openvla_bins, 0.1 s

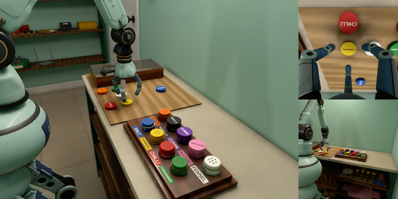R -99 -22 963, 0 88 48, 11 -47 87, 76, tips 0 -46 147, 40 23 146, -40 23 147. Base. Camera 494, 0 -88 -47

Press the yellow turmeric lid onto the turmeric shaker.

128 135 131 128 128 128 96 128 129 128 128 128 128 128 128 128 128 128 128
